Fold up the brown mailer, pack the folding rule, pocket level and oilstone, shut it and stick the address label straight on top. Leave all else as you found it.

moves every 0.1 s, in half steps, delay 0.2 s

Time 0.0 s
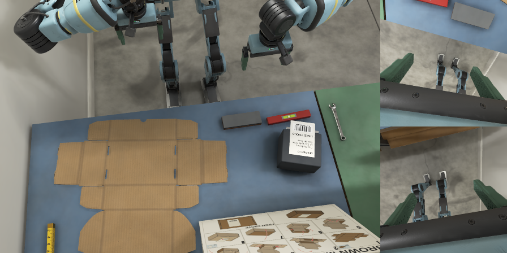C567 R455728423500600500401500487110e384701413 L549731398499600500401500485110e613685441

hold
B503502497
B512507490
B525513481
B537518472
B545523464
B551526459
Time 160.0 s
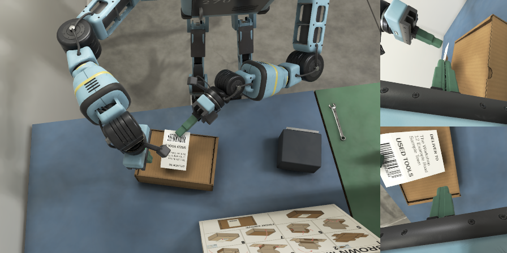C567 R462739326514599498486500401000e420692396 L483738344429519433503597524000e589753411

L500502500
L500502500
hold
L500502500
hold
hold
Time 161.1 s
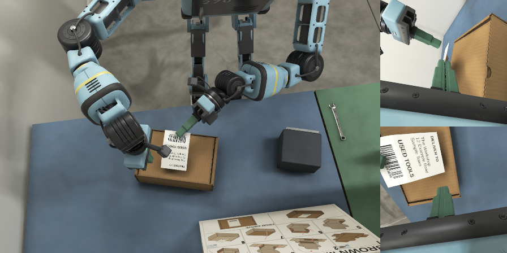C567 R462739326514599498486500401000e420692395 L483739344429519433503597524000e589753412

R566530490 L501540504516500497500
R548538492 L499534504520502497500
R528542495 L500528506522502497500
R512536498e508510497 L501516504516500497500
R504532501
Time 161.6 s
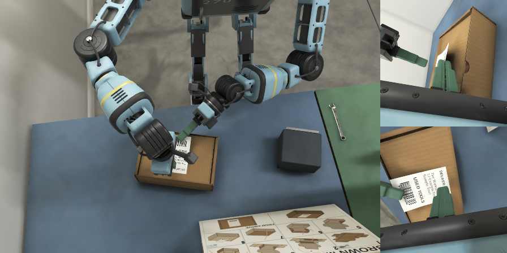C567 R478745323514599498485500401000e430695390 L484750345429527435504594534000e590755414

R501526502
R501526502
R500514500
hold
R497510499
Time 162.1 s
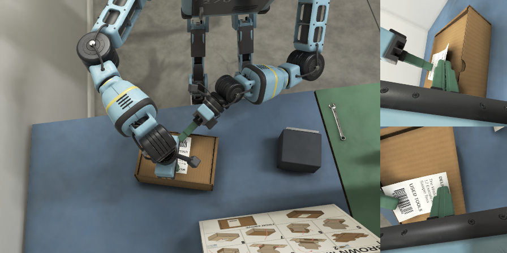C567 R480753323514599498485500401000e431698390 L484752346429532437506591540000e590754413

hold
L501498502500500500510
L501494502
L499490503500500500506
L500492500
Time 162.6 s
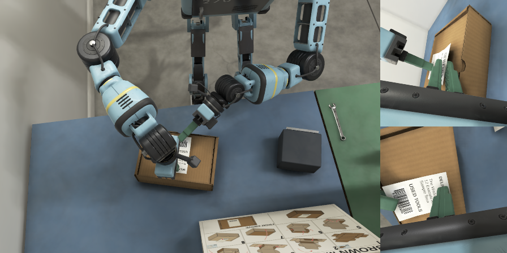C567 R480753323514599498485500401000e431698390 L484752346429532437506592540010e590754413

L499494504
L506490530
R498508501500500500520 L515480552
R499492504 L549466532
R499478511500500500518 L582454498500500500516
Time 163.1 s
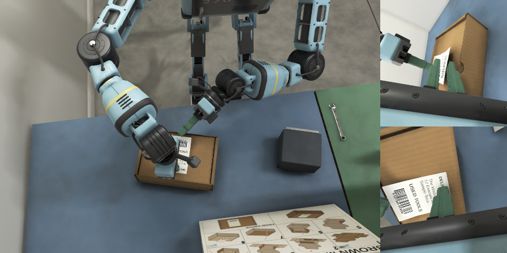C567 R480753323514599498485500401000e431698390 L485749351429532437506591540015e591754414

R506476530 L600452477
R509490552500500500504 L602454472500500500529
R508496561 L603460467
R507500557e468494517 L596470465
R505510534502500499500 L560482478
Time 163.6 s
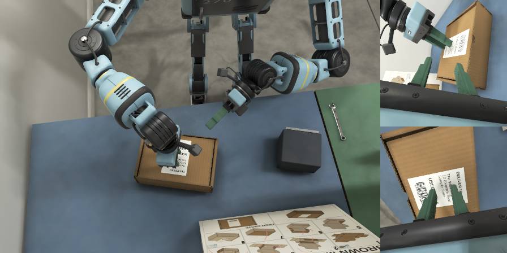C567 R481750330514599497485499401028e426697392 L506738350429532437505591540045e610750412

R502520512504500501500
R498526501 L499500498
R498526501
R500516500496500499500
R500512500492500501500
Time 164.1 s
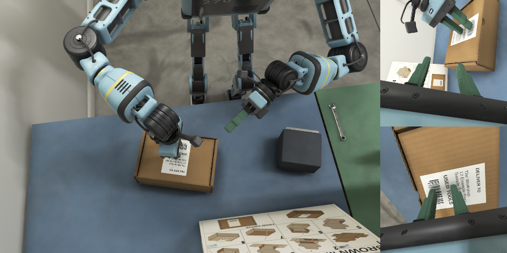C567 R482754338514599499485501401028e422698394 L519734345429532437505591540050e622745412

R500512500490502501500
R500512500488502502500
hold
hold
hold
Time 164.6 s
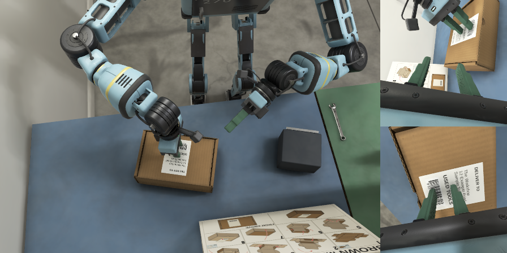C567 R482754338512599489484491402028e419699396 L519734345429532437505592540050e622745412

hold
R489472499502500499514
R477430500502500499523
R460404499504500499500e483454512
R446402502508498499510e482454515
R435404501510498499500e479458520
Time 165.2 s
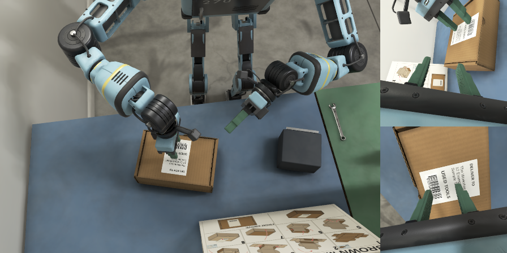C567 R480747338513599491484493402050e418696397 L519734345429532437505591540050e622745412

R433414502508498499500 L500502500
R458444500506500500500
R487484500
R502498499500500500500
hold
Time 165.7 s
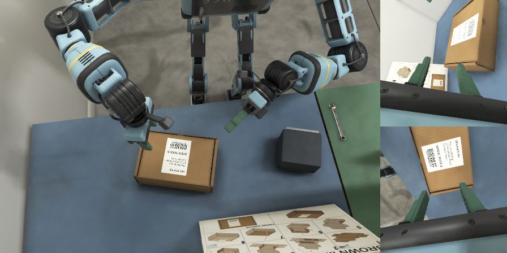C567 R464724338514599498485500401060e414686401 L519734345429532437505591540050e622744413

hold
hold
hold
hold
hold
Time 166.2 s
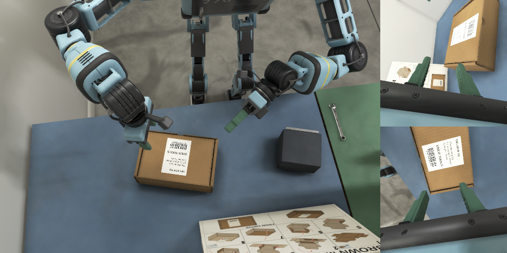C567 R464724338514599498485500401060e414686401 L519734345429532437505591540050e622744413

hold
hold
hold
hold
hold
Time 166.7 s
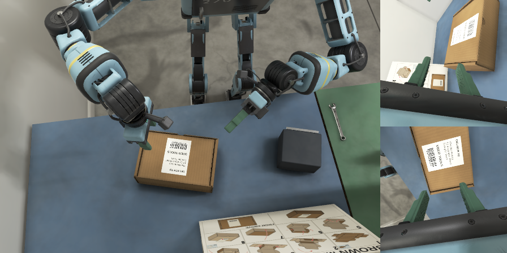C567 R464724338514599498485500401060e414686401 L519734345429532437505591540050e622744413

done
